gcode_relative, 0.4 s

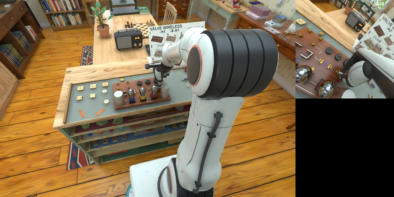R 600 -68 57, -17 0 -99, 99 -1 -17, 0, tips 22 53 177, 23 79 178, 9 64 89, -14 61 79, -31 60 72. Base. Camera 15 139 673, 62 -14 -77, -23 -97 0

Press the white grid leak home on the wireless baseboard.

M100 (thumb) -2.7 -17.5 5.4
M100 (index) -1.9 16.9 5.4
